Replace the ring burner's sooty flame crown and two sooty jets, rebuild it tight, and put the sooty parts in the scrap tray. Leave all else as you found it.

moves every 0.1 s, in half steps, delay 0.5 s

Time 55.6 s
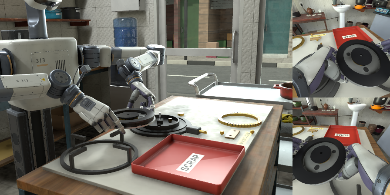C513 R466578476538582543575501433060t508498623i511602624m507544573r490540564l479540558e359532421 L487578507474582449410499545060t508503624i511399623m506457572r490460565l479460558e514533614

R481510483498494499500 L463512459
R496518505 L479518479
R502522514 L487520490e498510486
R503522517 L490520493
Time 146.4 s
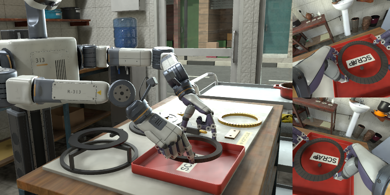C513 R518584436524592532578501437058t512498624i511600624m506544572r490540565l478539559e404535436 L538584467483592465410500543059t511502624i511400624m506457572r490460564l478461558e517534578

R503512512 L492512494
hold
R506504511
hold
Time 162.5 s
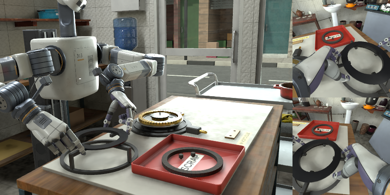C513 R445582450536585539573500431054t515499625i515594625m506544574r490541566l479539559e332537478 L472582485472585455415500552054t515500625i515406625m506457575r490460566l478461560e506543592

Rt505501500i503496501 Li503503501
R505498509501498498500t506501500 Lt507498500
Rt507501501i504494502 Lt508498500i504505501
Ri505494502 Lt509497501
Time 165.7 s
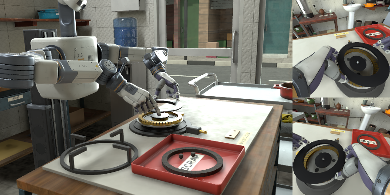C513 R499577521531585542581500441058t511498624i512599624m506544572r490541565l479539558e410526452 L519577554479585452408500540059t511504624i512403624m506457572r490460564l479461558e516538670

hold
hold
hold
hold
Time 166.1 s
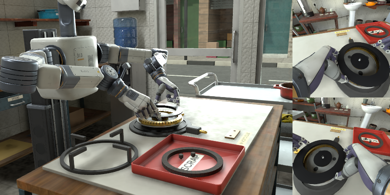C513 R499582521531585543581500441058t511498624i512599624m506544572r490541565l479539558e411529452 L519582554479585452408500539059t511504624i512403624m506457572r490460564l479461558e515541670

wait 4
R504500506 L494498495
R504504506 L494502495
R504514506 L494514495
R501522507 L494524495
R501524507 L494526495
R502520505 L494522495
hold
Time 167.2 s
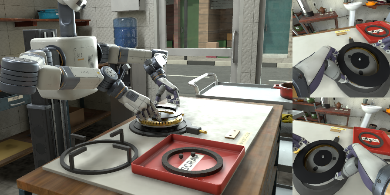C513 R499582521532585543581500441058t511498624i512599624m506544572r490541565l479539558e411529452 L519583554479585452408500539059t511504624i512403624m506457572r490460564l479461558e515542670

L494506493
hold
hold
hold
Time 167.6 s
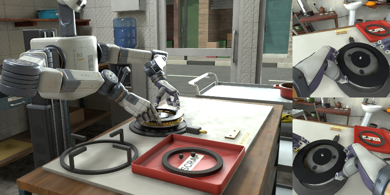C513 R499586521532585543581500441059t511497624i512599624m506544572r490541565l479539558e411531452 L519586554480585452408500539060t511504624i512403624m506457572r490460564l479461558e515544670

R504492506 L494492493
R504482506t502503500r500500499 L494482493e505486494
R504480506 L494480493e505484494
hold
hold
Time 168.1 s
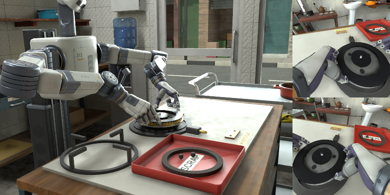C513 R499587521531585543581500441059t512497624i513599624m506544572r490541565l479539558e411531452 L519587554479585452408500540060t511505624i512403624m506457572r490460564l479461558e515544670

Rt505502501
hold
hold
hold
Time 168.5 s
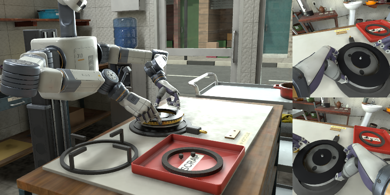C513 R500585521531585543581500441059t510497624i512599624m506544572r490540564l479539558e411530452 L519585554479585452408500539060t511505624i512403624m506457572r490460564l479461558e515542670

hold
hold
hold
R501504507 L494504495
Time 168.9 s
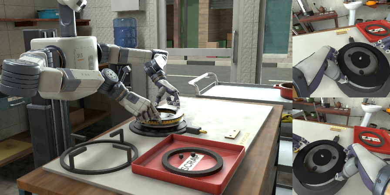C513 R500584521531585542581500441059t510497624i512599624m506544572r490540564l479539558e411530452 L519585554479585452408500539060t511505624i512403624m506457572r490460564l479461558e515542670

R501512507 L494512495
R501514507 L494514495
R501512507 L494510495
L494508495
hold
R502506505
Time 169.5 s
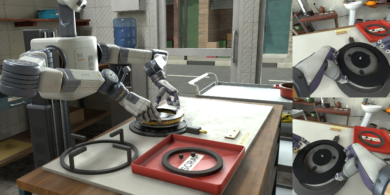C513 R499586521531585543581500441059t510497624i512599624m506544572r490540564l479539558e411531452 L519586554479585452408500539060t511505624i512403624m506457572r490460564l479461558e515543670

hold
hold
R504498506 L494498495
R504492506 L494490495
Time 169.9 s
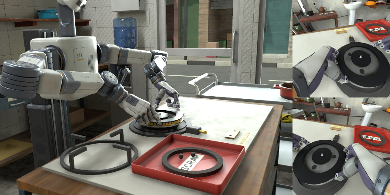C513 R499587521532585543581500441059t511497624i512599624m506544572r490540564l479539558e411532452 L519587554479585452408500540060t512505624i512403624m506457572r490460564l479461558e515544670

R503486508 L494484493
R501482507 L494482493
R501482507 L494484495
hold
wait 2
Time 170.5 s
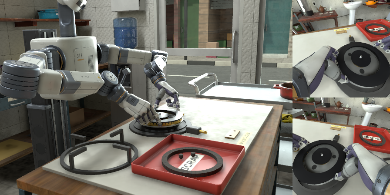C513 R499586521531585543581500441059t511497624i512599624m506544572r490540564l479539558e411532452 L519586554479585452408500540060t511504624i512403624m506457572r490460564l479461558e515543670

hold
hold
hold
hold
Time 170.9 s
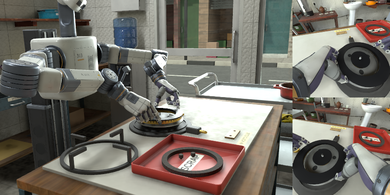C513 R499584521531585543581500441059t511497624i512599624m506544572r490540564l479539558e411531452 L519584554479585452408500540060t511504624i512403624m506457572r490460564l479461558e515543670

hold
R502498505 L494498495
R502500505 L494500495
R502506505e506494501 L494506495
R502510505e504498500 L494512495
R502512505 L494514495
R501510507 L494510495
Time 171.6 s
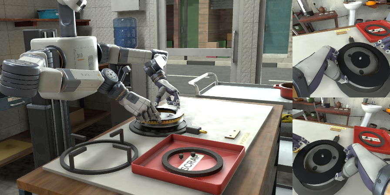C513 R499584521531585543581500441059t511497624i512599624m506544572r490540564l479539558e411531452 L519584554479585452408500539060t511504624i512403624m506457572r490460564l479461558e515543670

R501508507 L494508495
hold
hold
hold
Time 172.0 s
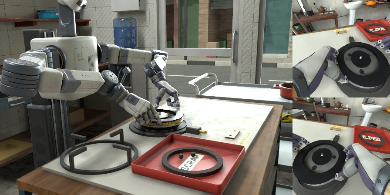C513 R500586521531585543581500441059t511497624i512599624m506544572r490540564l479539558e411531452 L519586554479585452408500539060t511504624i512403624m506457572r490460564l479461558e515544670

hold
R504498506 L494498493
R504492506 L494490493
R504486506 L494486493
R502482505 L494482495
R501482507 L494484495
hold
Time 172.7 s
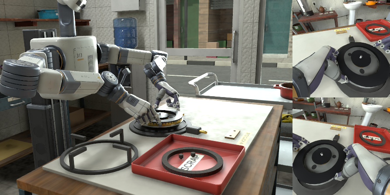C513 R499587521531585543581500441059t512497624i512599624m506544572r490540564l479539558e411531452 L519587554479585452408500540060t512504624i512402624m506457572r490460564l479461558e515544670

hold
hold
hold
hold
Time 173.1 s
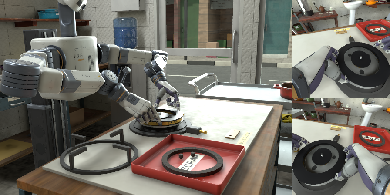C513 R500585520531585543581500441059t510497624i512599624m506544572r490540564l479539558e411530452 L519585554479585452408500540060t511504624i512403624m506457572r490460564l479461558e515543670

hold
hold
hold
R501504507 L494502495
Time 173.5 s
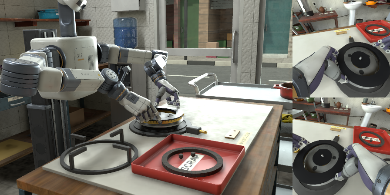C513 R500584521531585542581500441059t510497624i512599624m506544572r490540564l479539558e411530452 L519585554479585452408500540060t511504624i512403624m506457572r490460564l479461558e515543670

R501510507 L494510495
R501514507 L494514495
R501510507 L494510495
R501506507
L494504495
R502504505
hold
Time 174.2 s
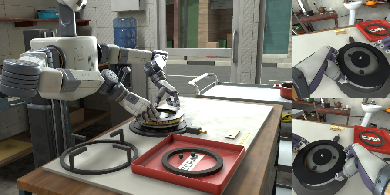C513 R499586521531585543581500441059t511497624i512599624m506544572r490540564l479539558e411531452 L519586554479585452408500539060t511504624i512403624m506457572r490460564l479461558e515544670

hold
R499504497 L499504502
R494504489t503502501i502496501 L507504510t503498501i502503501e497492512
R490502482t500501500i500499500 L510502518t500499500i500501500
R489500480t497499500i498502500 L511500520t497501500i498498500
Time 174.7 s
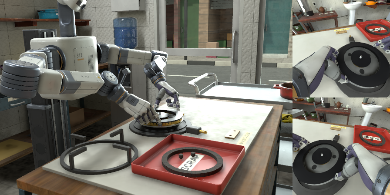C513 R499586521532585543581500441059t511497624i512599624m506544572r490540564l479539558e411532452 L519587554479585452408500540060t511504624i512403624m506457572r490460564l479461558e515544670

R491498485t498496499i499505499 L507498514t498504499i499494499
Rt501496500i501502500m500500501r500500501l500500501 Lt501502500i501496500m500500501r500500501l500500501
Rt502498500 Lt502500500
Rt503500501i502499501m500500502r500500501 L500500500t503499500i502501501m500500501r500500501
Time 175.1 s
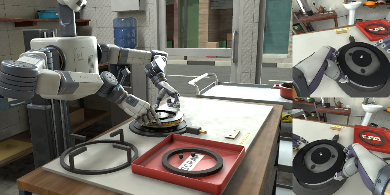C513 R498587519531585543581500442058t514498624i514597625m506544572r490540564l479539558e408532452 L520587555479585452408500540059t514504624i514404625m506457572r490460564l479461558e514543672

Rr500500501 Lm500500501
hold
hold
Ri500499500
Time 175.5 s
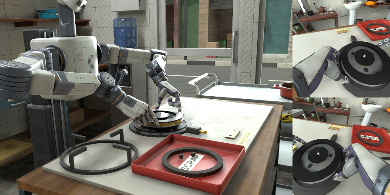C513 R497587517531585543581500442063t513494624i513601625m506544573r490540565l479539559e406532451 L521587557479585452408500540063t513506624i513399624m506457573r490460565l478461559e514543674

hold
R500488500 L500488500
R500468500 L500466500
R499454497t500510500i500488500e492472499 L502454501501500498500t500486500i500513500e502488501
R497456492 L505458504505500498500e505468498
R494462480499494502500t500509499i500489500 L511474509513500495500t500487500i500511500
